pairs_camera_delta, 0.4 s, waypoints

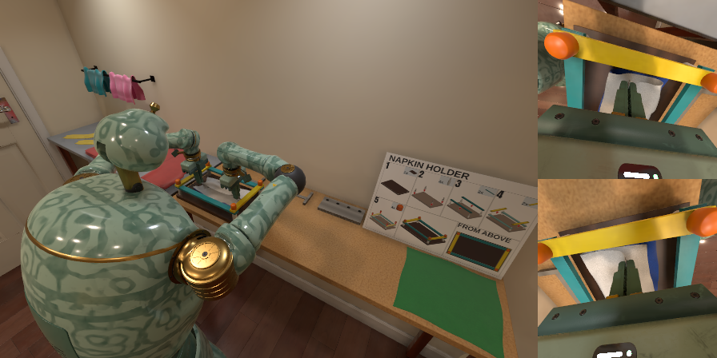R -133 68 1003, 4 78 62, -50 55 -66, 2. L -310 7 1086, 4 79 62, 50 -55 67, 2. Base. Camera 687, 0 -82 -57

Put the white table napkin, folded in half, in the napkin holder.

R: position x=+0 y=+2 z=-1 grip=-2 | L: position x=-1 y=+1 z=+0 rotation rx=-0.1 ry=-0.1 rz=+0.1 grip=+1 | base forward=+0 left=+0 turn_left=+0.0
